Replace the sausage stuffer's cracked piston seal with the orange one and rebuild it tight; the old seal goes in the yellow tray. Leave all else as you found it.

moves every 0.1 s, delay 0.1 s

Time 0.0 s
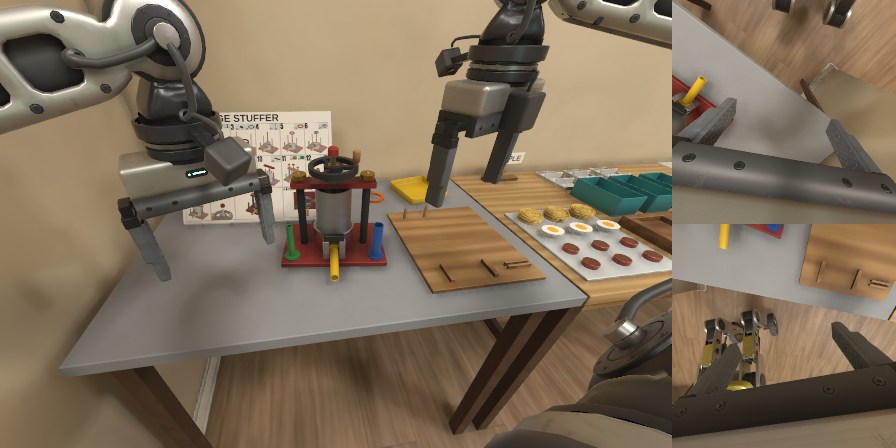C535 R542542328500600500584500554110e603507296 L464555310500600500416500445110e415516260 E467534

hold
R500498500 L500498500
R500493500e500493500 L500493500e500493500
R500486500e500485500 L500485500e500485500
R500479500e500479500 L500479500e500479500
R500474500e499476499 L500475500e501477500
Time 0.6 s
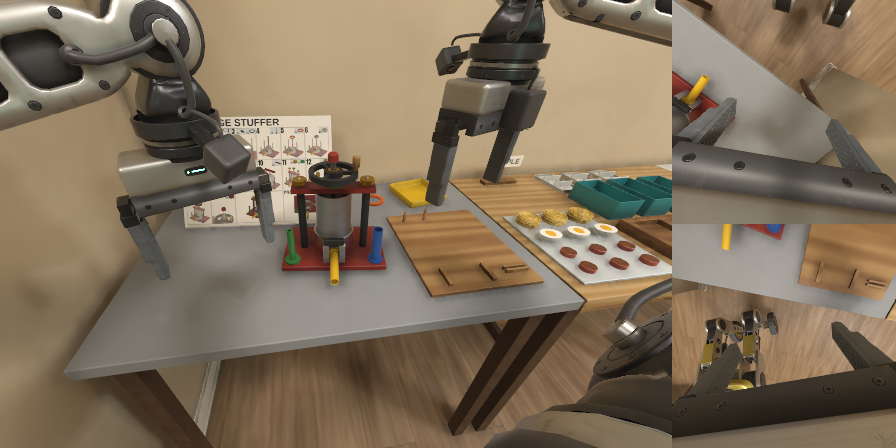C535 R542542328500600500584500554110e603508296 L464555310500600500416500445110e415517260 E467534

R500475500e499476499 L500475500e501477500
R500478500e500478500 L500478500e500479500
R500478500e500479500 L500478500e500478500
R500480500e500480500 L500480500e500480500
R500481500e500481500 L500481500e500481500
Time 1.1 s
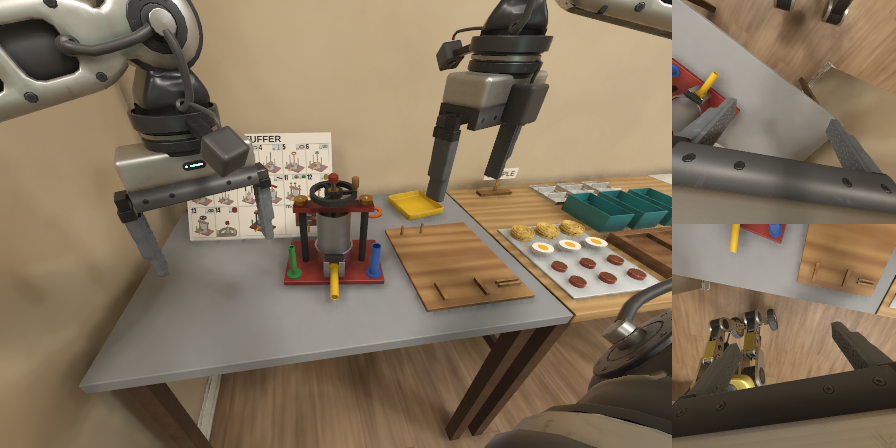C535 R542540328500600500584500554110e602507295 L464553310500600500416500445110e415516260 E467534

R500482500e500481500 L500482500e500481500
R500481500e500481500 L500481500e500480500
R500481500e500481500 L500481500e500481500
R500481500e500481500 L500481500e500481500
R500482500e500482501 L500482500e499482500
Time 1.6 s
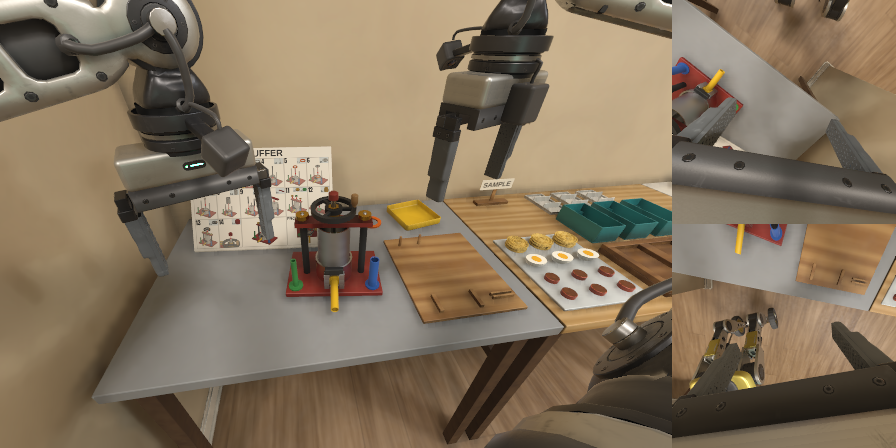C535 R542541328500600500584500554110e602507295 L464554310500600500416500446110e415516260 E467534

R500486500e501484502 L500486500e499483500
R500493500e501491501 L500493500e498490500
hold
hold
hold
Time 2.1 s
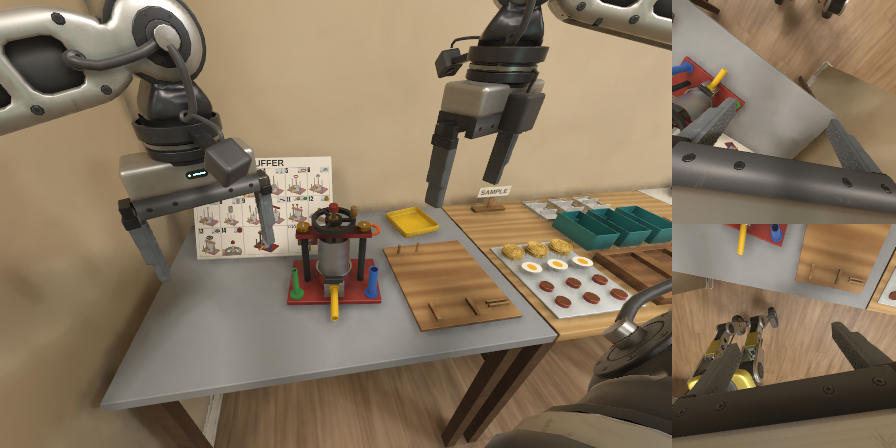C535 R541543328500600500584500554110e603507296 L464556310500600500416500445110e415516260 E467534

hold
hold
hold
R498501499499501501500
R495502497497503504500
R492504495496505506500e503503498
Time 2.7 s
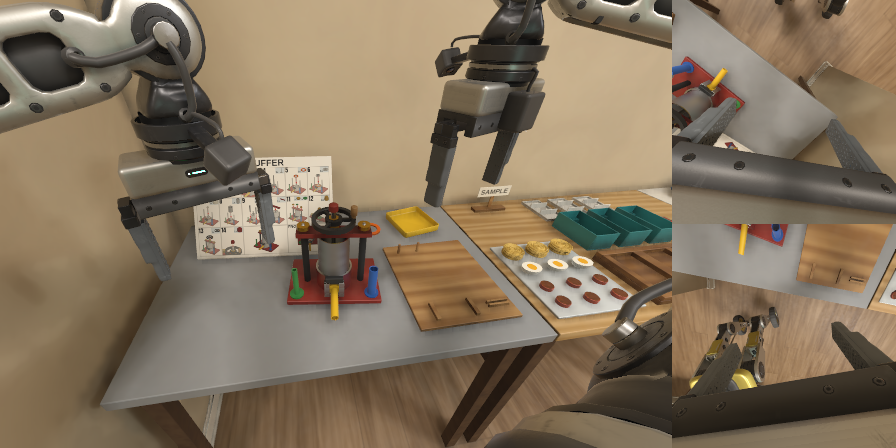C535 R541543328499600499584502554110e603507296 L464555310500600500416500445110e415516260 E467534

R490505493495507508500e503501496
R486505490492509510500e504503497
R483504489490512512500e504506498
R480503489488514514500e505508497
R476501487485516515500e505508497
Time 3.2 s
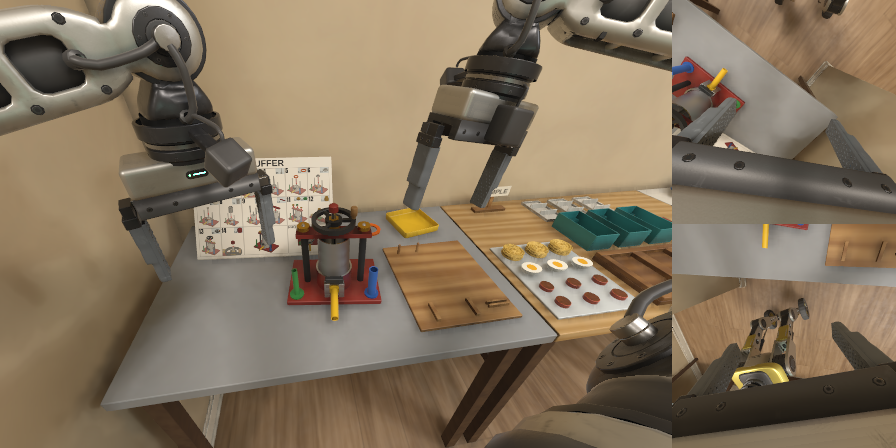C535 R534545323480597487590524537110e605509295 L464556310500600500416500445110e415516260 E467534

R473498486482518517500e505509497
R471494487479520518500e506511497
R470490489476522518500e506513498
R469486491472524518500
R469481494468525518500
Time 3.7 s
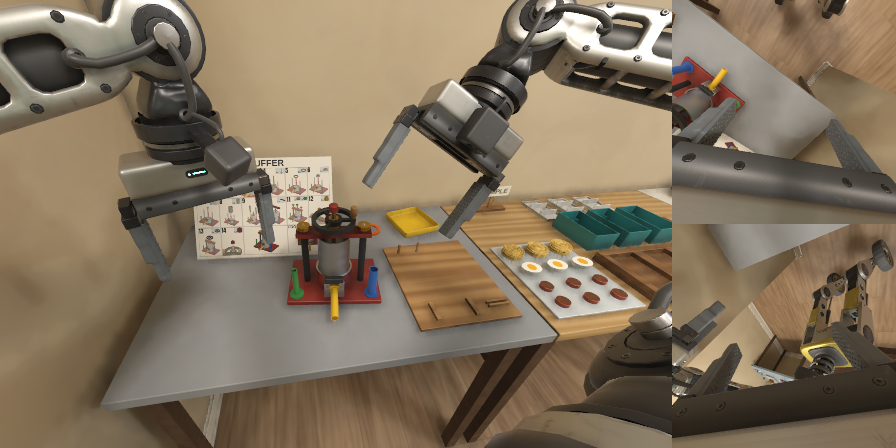C535 R519543317443575468582556487110e607515293 L464555310500600500416500445110e415516260 E467534

R470476499465525517500e505515499
R471473505461525516500e504516501
R474472512457525516500e503515501
R478473519453525515500e502514501
R482474526450523513500e501515503
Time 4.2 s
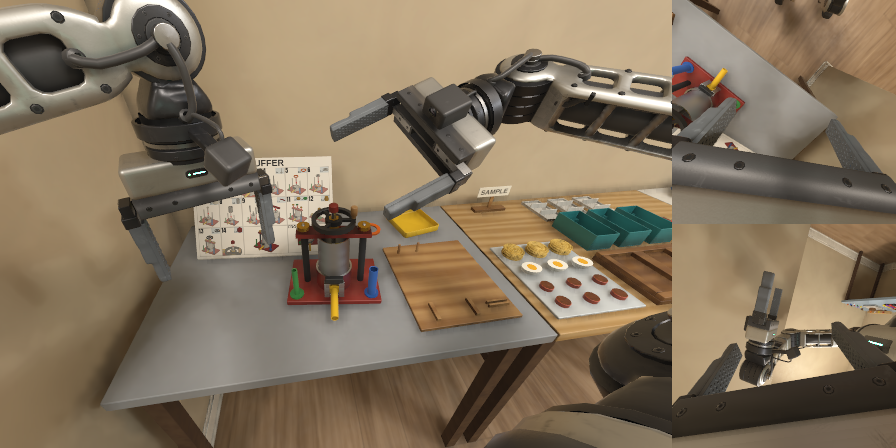C535 R503529319410526466542539418110e609522293 L464555310500600500416500445110e415516260 E467534

R486480533448521512500e500514504
R489487538445520511500e500514504
R492495541443518510500e499511504
R494506543442516510500e499511506
R495518543442515508500e498512507
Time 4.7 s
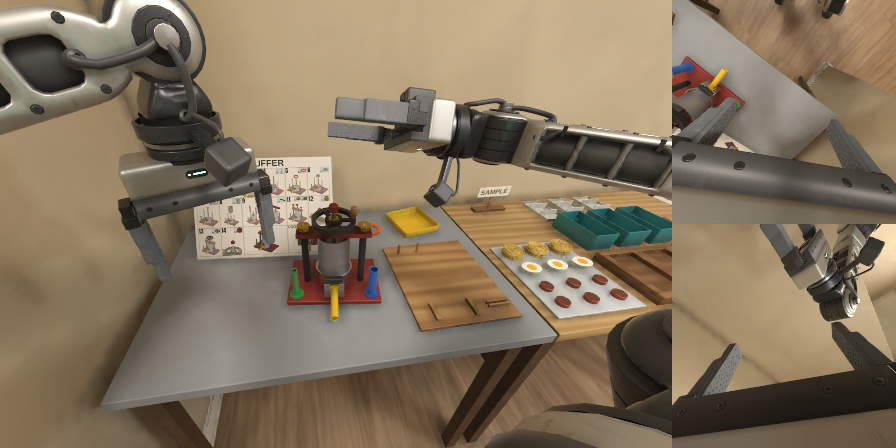C535 R497523340401485503507440421110e609531296 L464555310500600500416500445110e415516260 E467534

R496526540442514507500e497509507
R497535535443513506500e496507507
R497543529444512505500e496507508
R497549522446511503500e496506508
R498553515448511502500e496505507
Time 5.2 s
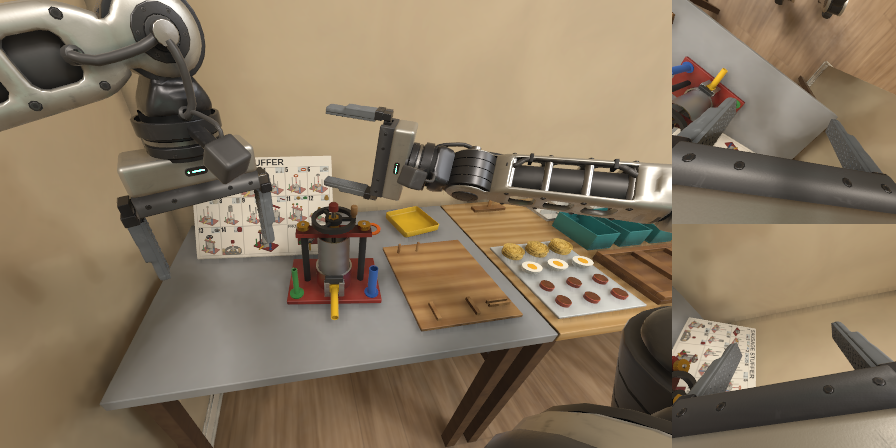C535 R494542358407499537506401512110e607535300 L464555310500600500416500445110e415516260 E467534

R499555507450511501500
R500555499453510499500
R502552494457510498500
R503549489460510497500
R504544485464510496500e496500504
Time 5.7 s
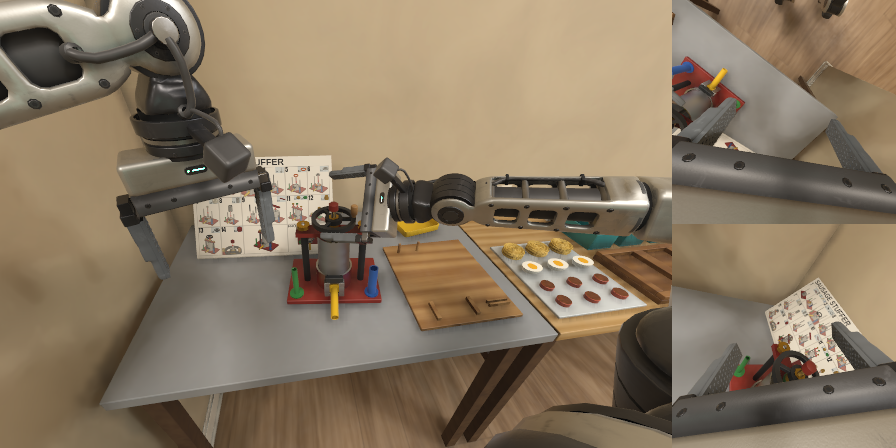C535 R495568358415532541513438577110e605536303 L464555310500600500416500445110e415516260 E467534

R504540483468509495500e497500504
R505535483472508495500e497501504
R506530483475507496500e498502502
R505523484479506496500e499501502
R504518486484505496500e499501502
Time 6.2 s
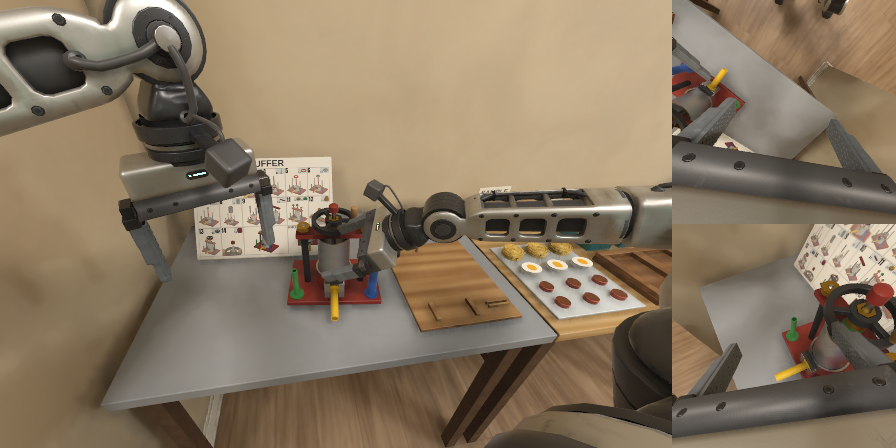C535 R498589348425560527525488596110e603538305 L464556310500600500416500445110e415516260 E467534

R504514489488504497500e499501501
R503509492492503498500e500500500
R502504496496501498500e500500501
R500501498498500499500e500500501
Re500500501
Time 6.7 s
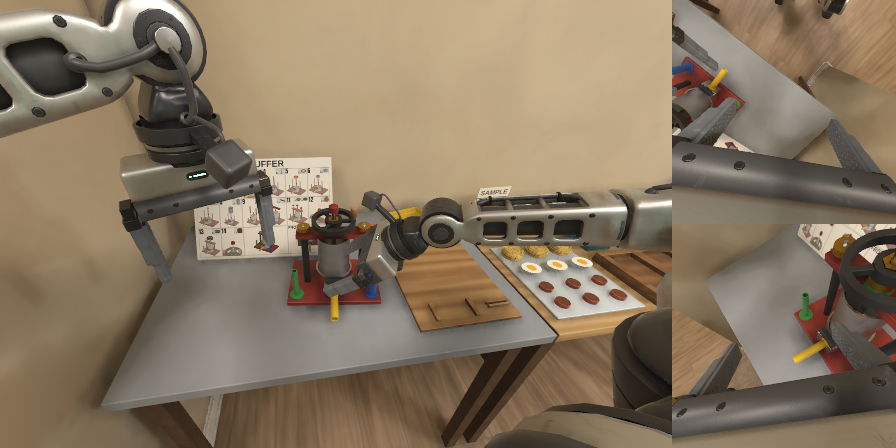C535 R499594344428566522529500596110e603538305 L464556310500600500416500445110e415516260 E467534

Re500500501
Re501500501
hold
hold
B499500498
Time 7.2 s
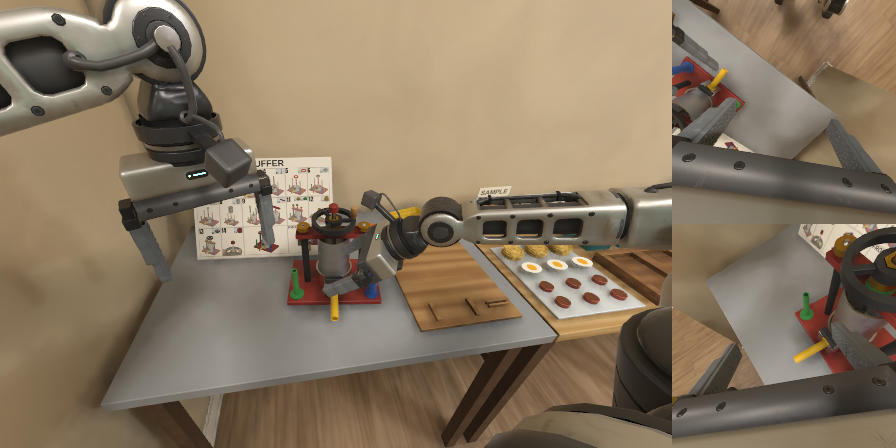C535 R499593344428566521529500596110e603538305 L464556310500600500416500445110e415516260 E467534

B495500489
B488500475
R502500500 B481501459
L502499499 B475501446
R502499499 B470502437
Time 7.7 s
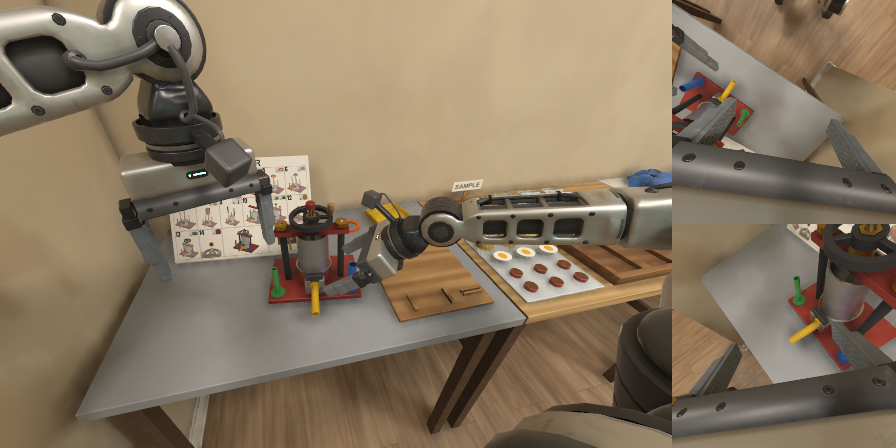C535 R499594344428566522529500596110e603538305 L464556310500600500416500445110e415516260 E467534

L501500500 B467502431
B467502429
R500500500 B468502431
B471502437
B475501447
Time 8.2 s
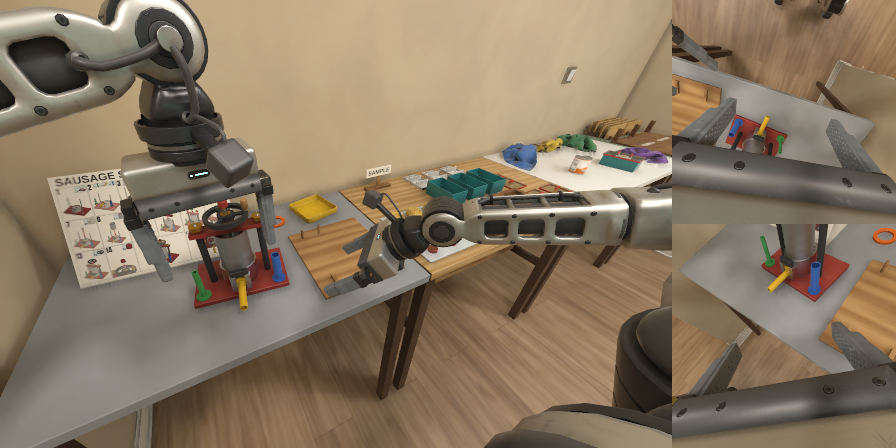C535 R499593344428566522529500596110e600538309 L464556310500600500416500445110e413516259 E467534

R499500500 B482501460
B489501475
R497500501 B497500489
L498500500 B506500491
B517500481
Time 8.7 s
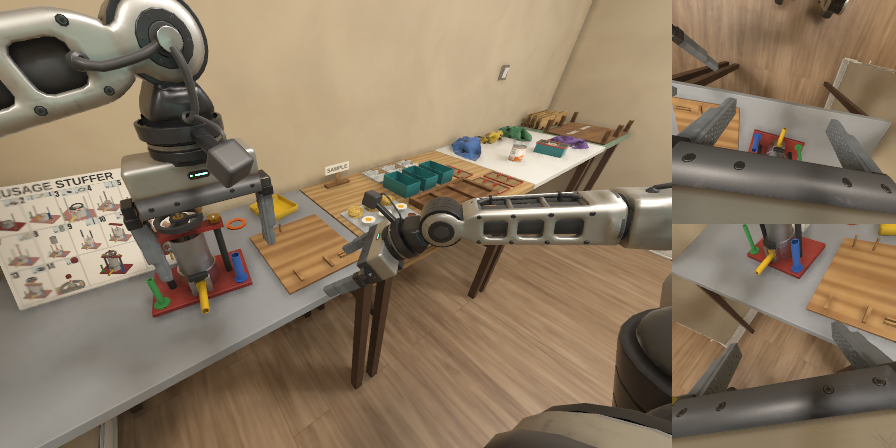C535 R499593345428566522529500596110e603538306 L464556310500600500416500445110e415516260 E467534

R500501501 B529499466
L500501502 B539498453
R501502501 B548497443
R501501501 B554497435
B559496428
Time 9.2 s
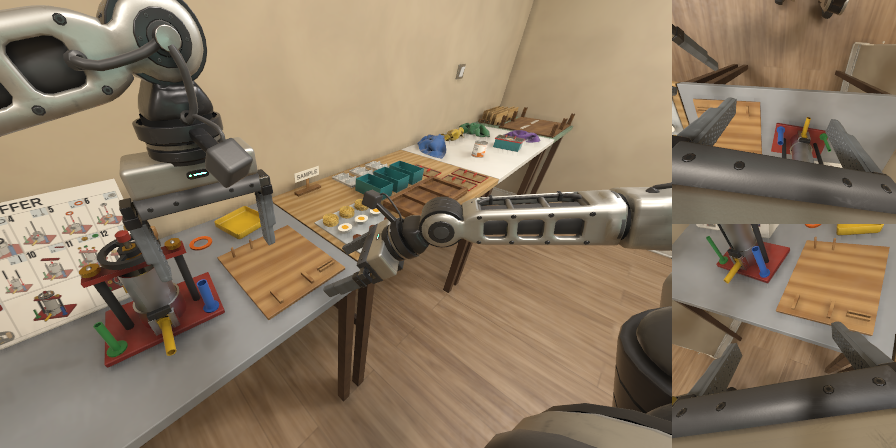C535 R499593344428566522529500596110e603538305 L464556310500600500416500445110e415516260 E467534

L501500501 B561496425
B562496425
L501500500 B560496428
B555496432
B549497440
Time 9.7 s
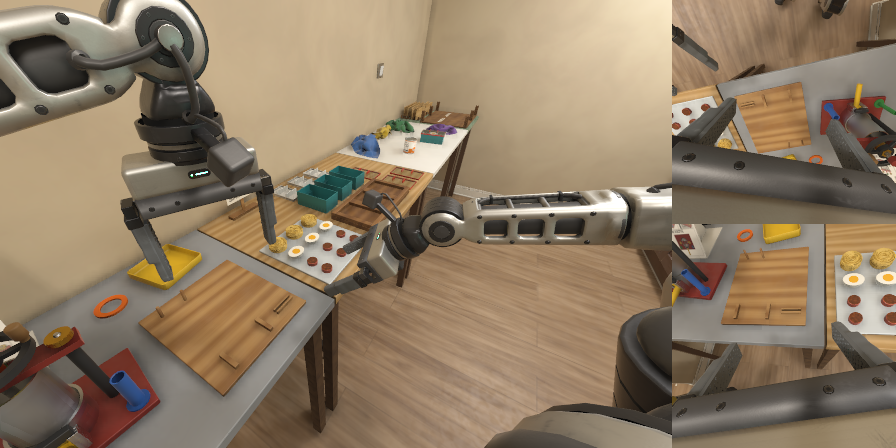C535 R499594344428566522529500596110e603538305 L465556310500600500416500446110e415516260 E467534

B541498450
B532498461
L499500499 B521499474
R500499499 B509500488
R499499498 L499499498 B502500502
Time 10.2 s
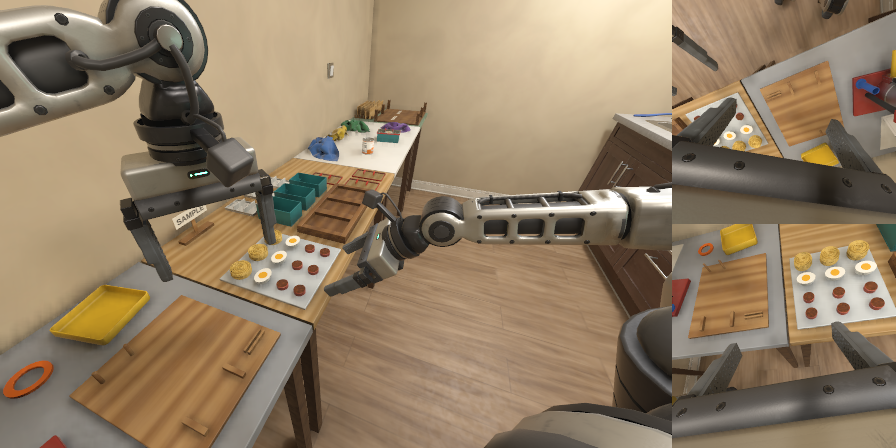C535 R499594344428566521529501596110e603538305 L464556310500600499416500445110e415516259 E467534

B501500513
B503500523
R499501501 B505501533
B507501542
R499500500 L499500499 B508500551
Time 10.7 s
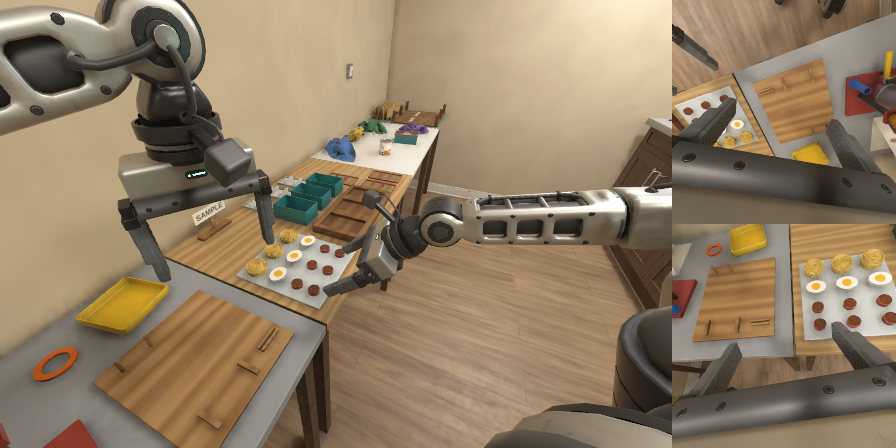C535 R499593344428566521529500596110e604538304 L464556310500600500416500445110e415516261 E467534

R499500501 B509500558
B511500565
R499500500 B512501571
B512501576
B512501579
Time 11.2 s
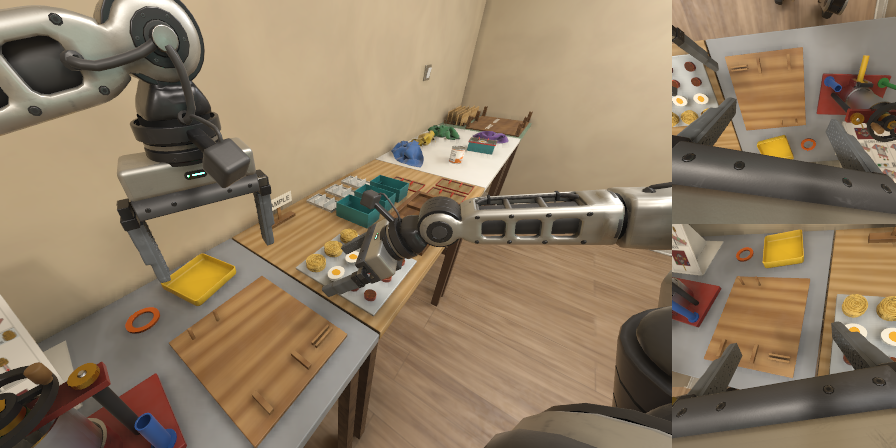C535 R498594344428566521529500596110e605538302 L464556310500600500416500445110e416516262 E467534

B512501580
B512501581
L499500500 B512501580
B512501578
B512501574
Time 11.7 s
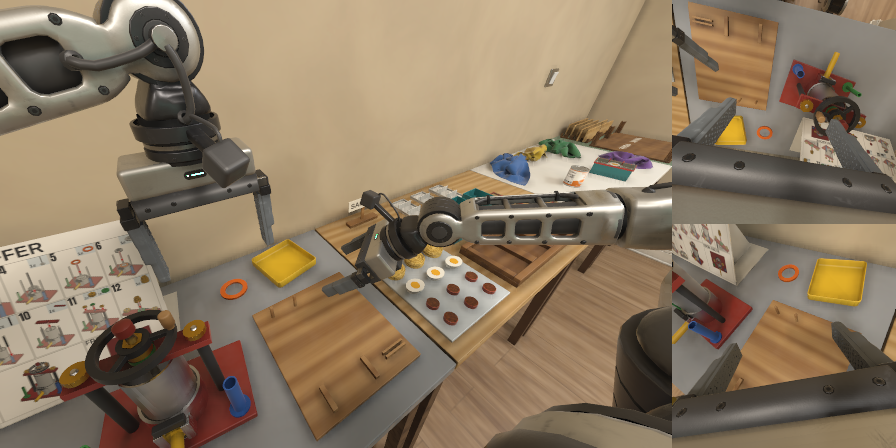C535 R498594344428566521529500596110e602538306 L464556310500600500416500445110e414516260 E467534

B511501569
B510500563
B508500556
L501500500 B507500549
B506501540
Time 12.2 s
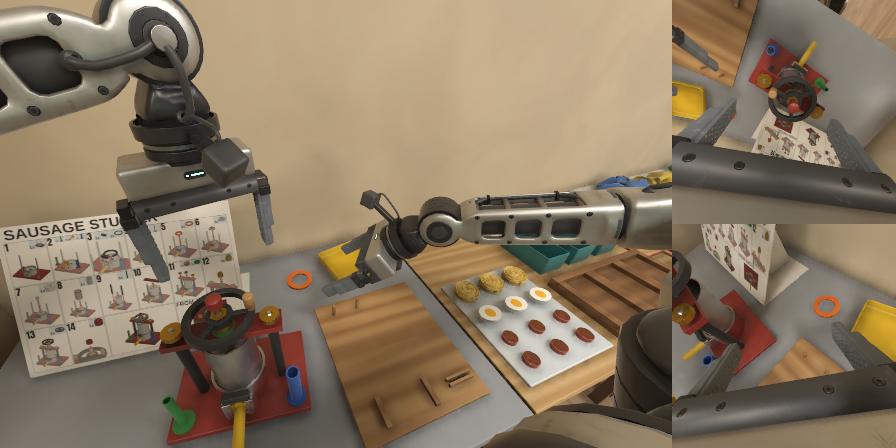C535 R498594344428566521529500596110e602538306 L464556310500600500416500445110e414516260 E467534

R501499500 L501500500 B505500530
B503500520
B501500509
R501500500
hold
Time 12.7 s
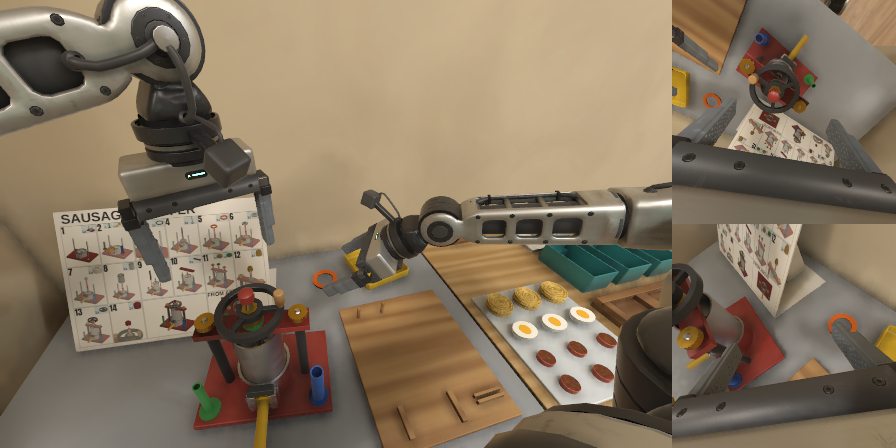C535 R499593344428566522529500596110e603538306 L464556310500600500416500445110e414516260 E467534

L501500500
hold
hold
hold
E512508
E539526
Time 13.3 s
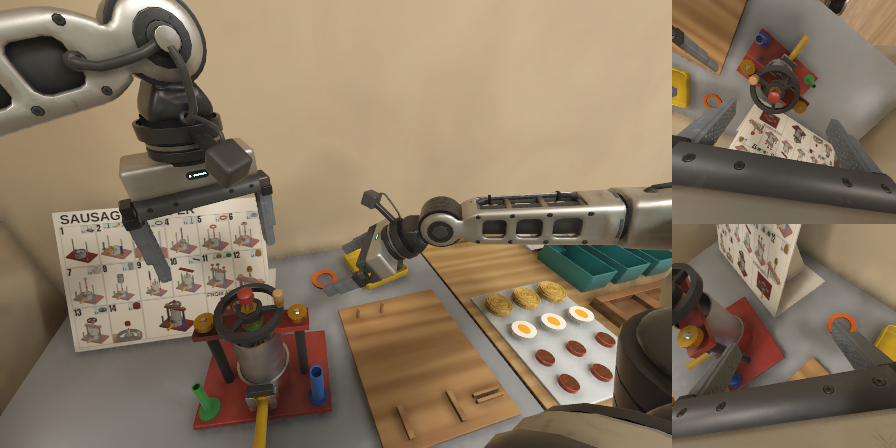C535 R499593344428566522529500596110e603538305 L464556310500600500416500446110e415516260 E467534

E571548
E594563
E596565
E576551
hold
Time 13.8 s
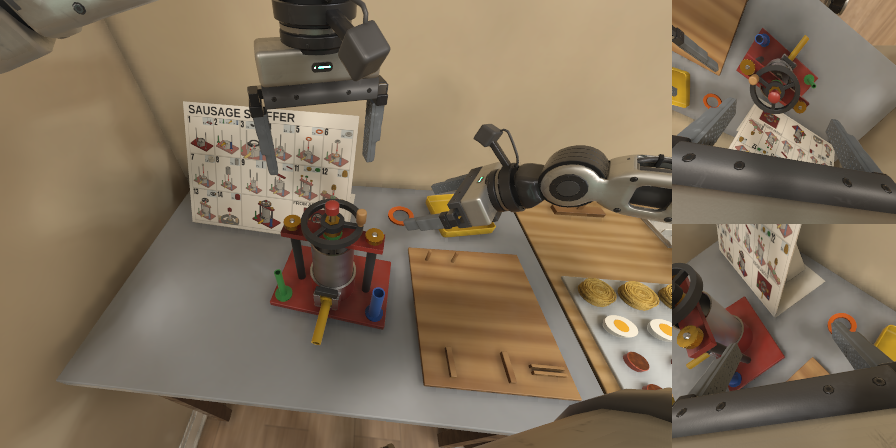C550 R544587338442566547563500578110e625532263 L499550320500600500402500481110e434510292 E490549

hold
hold
hold
hold
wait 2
R505501498500503500500 L503505502500495500500
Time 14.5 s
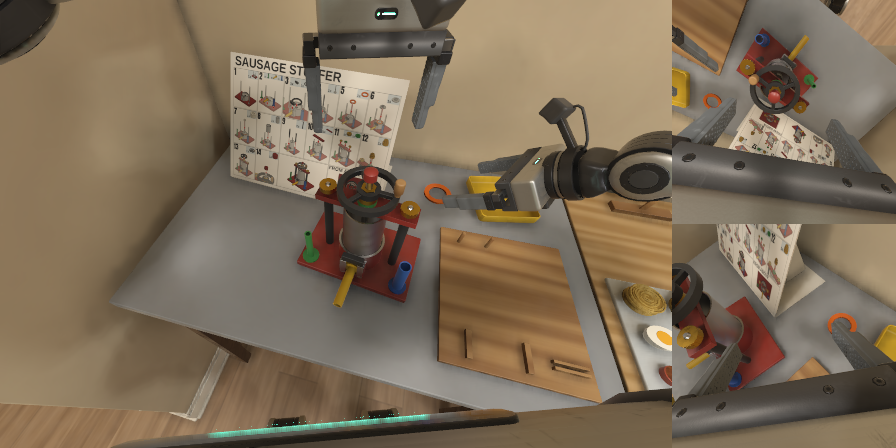C555 R555586334447566553571500570110e628531250 L508548320500600500400500492110e441509300 E496554

R512503497500506500480 L505512505500489500460
R521506494500514500500 L508519508500478500460
R528508492500521500500 L510523510501469500460
R530508491500524500500 L509527508501466500474
R530507491500523500500 L505529505500468500500
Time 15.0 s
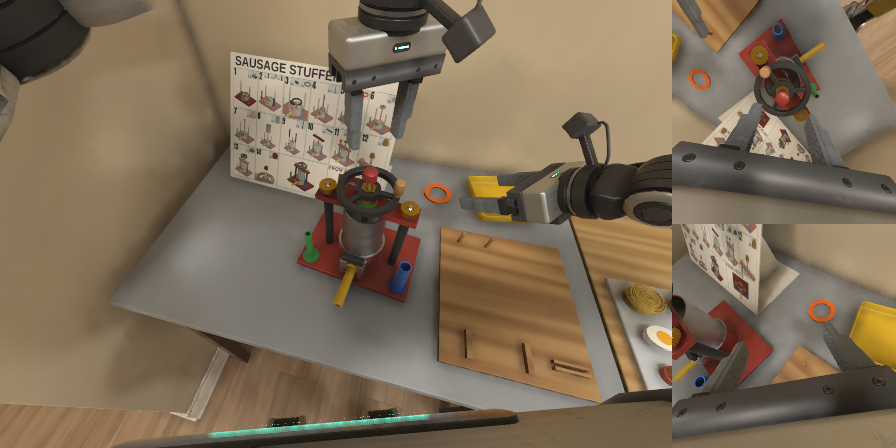C555 R565589331461566564586500552090e629528244 L512557324500600500410500457044e444512301 E496554

R523505493500517500500 L502526503500479500500
R515503496500510500500 L500520501500491500500
R508502498500505500500 L500511500
hold
hold
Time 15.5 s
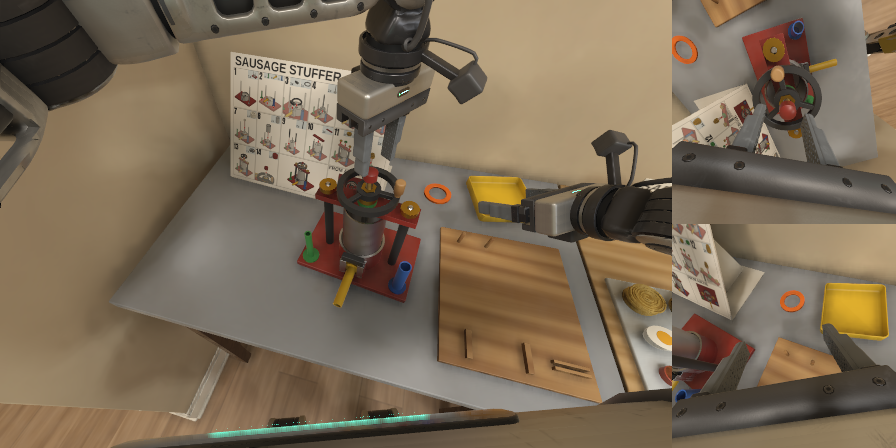C555 R574591329477566571595500531090e629526238 L513567325500600500424500435044e445517302 E496554

hold
L498502498
L496505497
L497509498
L499512499
L500512500
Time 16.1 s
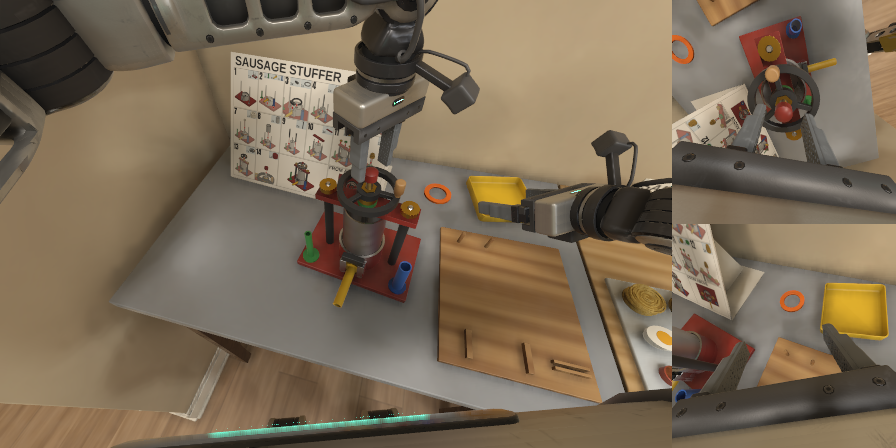C555 R574591329477566571595500531090e629526238 L512570324500600500424500435044e444518302 E496554

L500509500
hold
L500501500
L500500500500500500460
L500500500500500500460
